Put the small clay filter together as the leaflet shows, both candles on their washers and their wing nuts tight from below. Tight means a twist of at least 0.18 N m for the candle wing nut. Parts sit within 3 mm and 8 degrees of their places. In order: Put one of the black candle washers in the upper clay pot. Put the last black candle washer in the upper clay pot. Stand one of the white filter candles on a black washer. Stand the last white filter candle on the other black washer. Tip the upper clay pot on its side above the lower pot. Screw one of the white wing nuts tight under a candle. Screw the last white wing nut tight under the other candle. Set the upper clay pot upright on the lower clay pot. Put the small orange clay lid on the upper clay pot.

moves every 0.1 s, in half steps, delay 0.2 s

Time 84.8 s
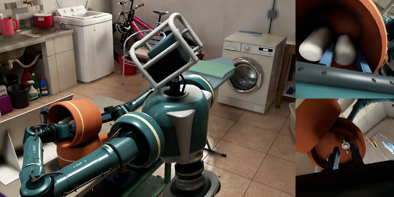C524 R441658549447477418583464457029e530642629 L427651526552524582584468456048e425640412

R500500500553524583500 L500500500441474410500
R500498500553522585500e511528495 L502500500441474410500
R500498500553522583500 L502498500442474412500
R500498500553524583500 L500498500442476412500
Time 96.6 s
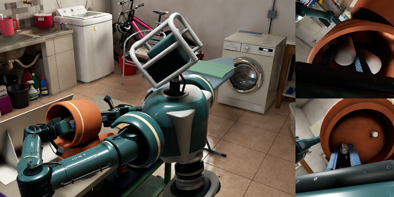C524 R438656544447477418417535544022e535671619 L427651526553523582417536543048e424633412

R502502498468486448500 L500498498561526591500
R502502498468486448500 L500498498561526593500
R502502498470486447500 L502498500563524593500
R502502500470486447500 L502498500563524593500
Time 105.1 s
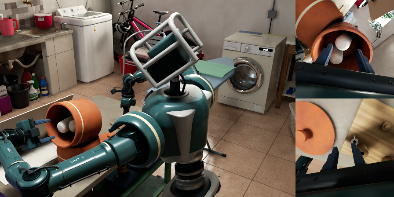C524 R470694618494600493506507600033e544616631 L401651519553523582471415543059e421639418

R505504511507486494500
hold
R500500500500500500500
hold
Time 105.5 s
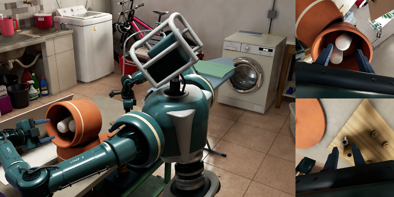C524 R472696622499600502487498599033e542615631 L401651519553523582471415543059e421639418

R500504500 L500500500500498498500
R502516498498502500500 L502500502501496494500
R502532498496502499500e499528504 L505500505501490485500
R502550498 L508502507502486479500
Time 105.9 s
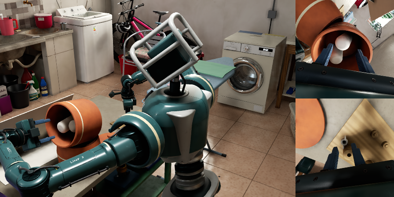C524 R472696622499600502487498599033e542615631 L401651519552523582470415543059e421639418

R502558500 L508502508503482475500
R500546500 L508502508504480472500
R500528500 L511502512503482475500
L520506524500488484500
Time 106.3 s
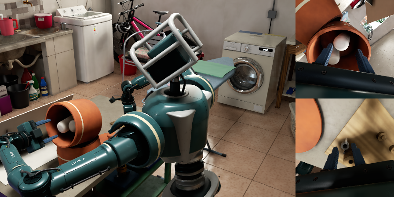C524 R472707621500600500488500599033e540622631 L402651521546513588452421537059e424640414

R500502500500500500479 L527510537500494492500e494504510
L531514546e488506519
L531514546e486508521
L527512539
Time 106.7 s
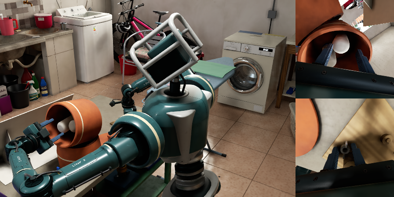C524 R472709621499600500488500599026e540623631 L407653527540508591441426532059e423641415

L518508527
L509504512
hold
hold
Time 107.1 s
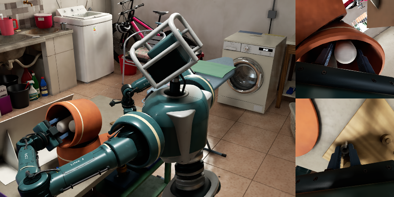C524 R472709621499600500488500599020e540623631 L411655534540507591441426532059e422643418

R500502500500500500490 L498500500500500500486
hold
hold
L502500500
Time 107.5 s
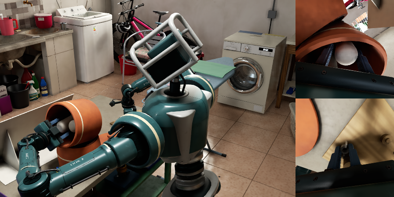C524 R472709621499600500488500599020e540623631 L411655534540507591441426532049e422643418

hold
hold
L500496502494506501500
L501490504489512505500
L500486508485516505500
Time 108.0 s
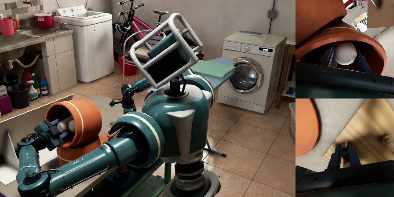C524 R472709621499600500488500599020e540623631 L411655534541509591442426534049e421642418

L502484508485516505500
L501484506485516505500
L503486505487514505500
L501490504
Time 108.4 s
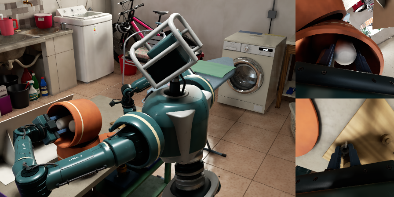C524 R472709621500600500488500599020e540623631 L411652535550521584449429548049e418638423

L502494502498504500500
hold
hold
R500488500
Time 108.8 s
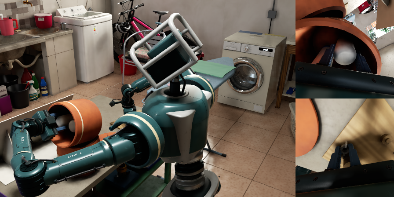C524 R472709621499600500488500599020e540623631 L411651536552525581452430553049e417637425

R500472500 L500500500
R498452500
R497442497497496503500
R486442483482486512500
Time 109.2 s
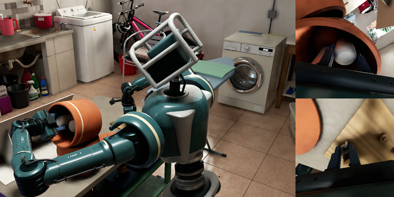C524 R472704621499600500488500599020e541621631 L411651536553525581452430553049e417637425

R476448464468474523500
R465454452462468531500
R460462447463466535500e519512502
R457464444463466539500
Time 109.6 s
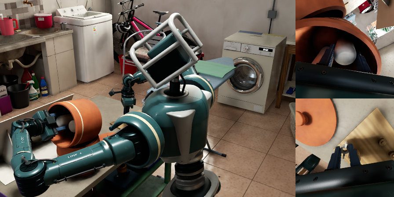C524 R467692615487597480471515594020e547621632 L411651536553525581452430553049e417637425

R459464444466468540500
R459466444467472544500
R459466444467472546500
R459466444470474548500
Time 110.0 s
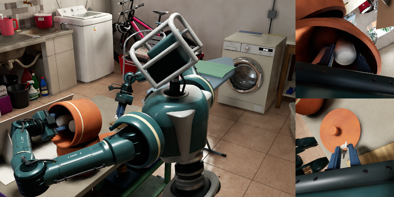C524 R458685603468581451444525579020e550626632 L411651536553525581452430553049e417637425

R459466445472476549500
R459464445472480551500
R461464445473482553500
R462464447475484555500
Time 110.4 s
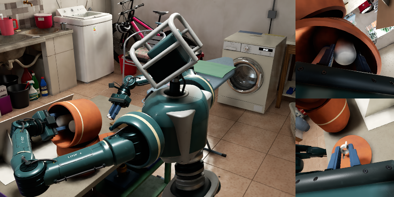C524 R450677591454554429423516562020e549635632 L411651536553525581452430553049e416637426

R462464449475488555500e477556491
R462462449476492557500e477560487
R462460449476494559500
R465462450476498557500
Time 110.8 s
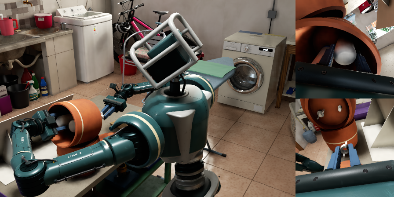C524 R441669580446519418416493553020e544647630 L411651536553525581452430553049e416637426

R465464452475500555500
R471470463481502545500
R480476474487504534500
R491488486494502518500
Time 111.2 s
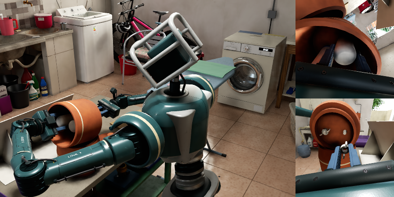C524 R434662570447484417422470556020e537663624 L411651536553525581452430553049e417637425

R499496494497500507500
hold
hold
hold
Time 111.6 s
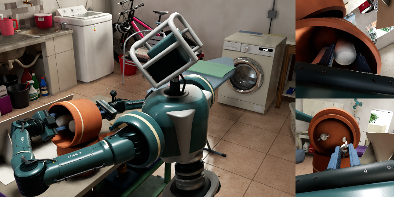C524 R433660568447477418426465557020e536667621 L411651536553525581452430553049e417637426

L500500502502502500500
hold
L500502502502502498500
hold
L500500502
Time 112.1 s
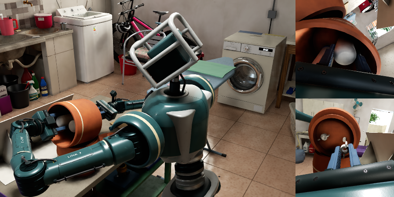C524 R433660568447477418426466557020e536667621 L411651536554524581452430553049e416638426

hold
hold
R497500497503502505500
R496500493506504511500
R495498487510506518500
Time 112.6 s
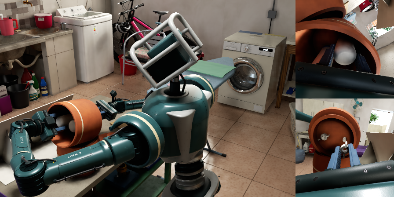C524 R433660568447477418426465557020e536667621 L411651536554524581452430553049e416638426

R493496485513508524500
R492496483514508526500e492508493
R492496483514508526500
R489494478513508522500
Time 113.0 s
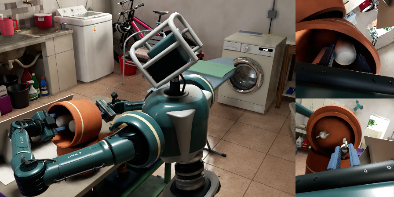C524 R431660566447477419435450557020e535669620 L411651536554524581452430553049e416638426

R484494473510506516500
R482492473
R482492473
R490494484
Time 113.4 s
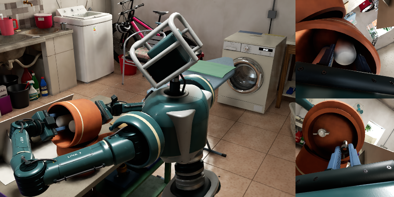C524 R428658560446475419446437556020e531672617 L411651536554524581452430553049e416638426

R497498495
hold
hold
R500500500
R500498498
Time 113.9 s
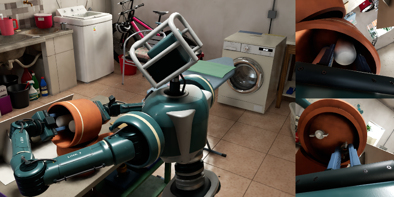C524 R427657558446475419446437556020e529672617 L411651536554524581452430553049e416638426

R497498497
R497498495
R496498493
R496496493
R494496493
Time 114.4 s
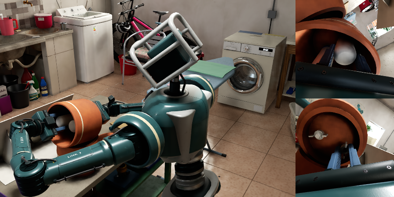C524 R426657557446475419446437556020e529672617 L411651536554524581452430553049e416638426

R494498493
R494498491
R496498491
R496496493500500502500
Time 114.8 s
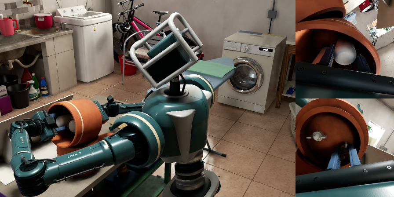C524 R424657555446475419446437556020e527672616 L411651536554524581452430553049e416638426

R496496493
R500500500500500500500 L500500500
R502500500
hold
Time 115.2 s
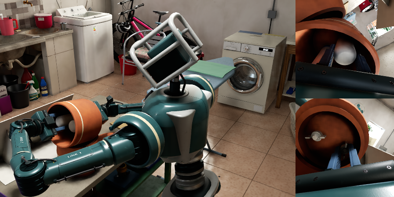C524 R424656554446476420446437556020e527672616 L411651536554524581452430553049e416638426

hold
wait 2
R502498500475488462500 L500500500518508527500
R500498498448476423500 L500498500536516553500
R502500498436470405500 L500500500545520566500
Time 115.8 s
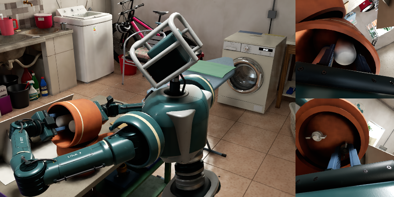C524 R424656555446476420444439556020e527671616 L411651536554524581454428552049e416638426

R502502498436468404500e488456521 L500500502546520568500
R502502500438468405500 L500498502545520566500
R502500498438466405500 L500498502545520566500
R502500498438468405500 L500498500545520566500
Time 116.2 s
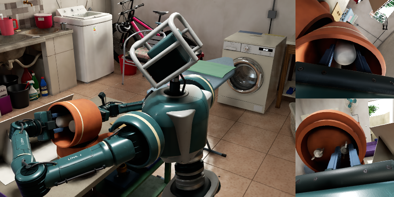C524 R424656555445475420417517553020e526664620 L411651536554524581501404528049e417642426

R502500498438470405500 L500498500545520566500
R502500498436470405500e487456513 L500498500545520566500e500510502
R502502498436470405500 L500500500545520566500
R503502497438470405500 L502500498545518566500
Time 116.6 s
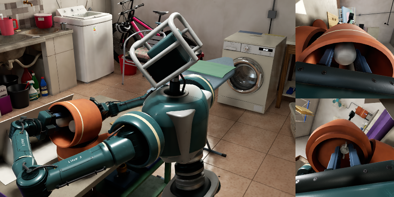C524 R424656555445475420447584510020e523656623 L411650536554524581549413492049e417645427

R503502497438470403500 L502498498546518568500
R503502497438470403500 L502498498546518568500
R503502497440470405500e482454504 L500498498545518566500
R503502497441470407500 L502498498545518566500
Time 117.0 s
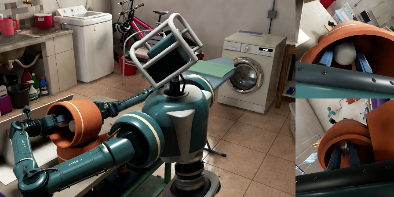C524 R424656555445474420515591460020e521649624 L411651536554524581579454460049e418648428

R502502500438470405500 L500498500545518566500
R504502499438470405500 L502498500545520566500e501510504
R504502499438470403500e481456498 L502498498545520566500
R502502500438470405500 L502498498545520564500
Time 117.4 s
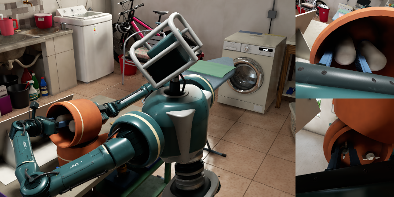C524 R424656554445474420573533440020e518641624 L411651536554524581581512443049e418651428

R502502500438470405500 L502498498545520566500
R502502500438470405500 L502498498545520566500
R502502502438470403500e480464492 L502500498545522566500
R500502502438472403500 L502500498545522564500
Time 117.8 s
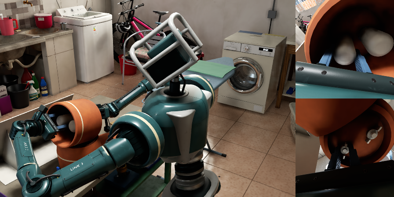C524 R424656554446475420579452462020e514634624 L411651536553524581554564446048e419655429

R500502502441474410500 L502500498542520560500e504514507
R500502502465484444500 L502498498527514537500
R500502502487494478500 L502498498511506514500
hold
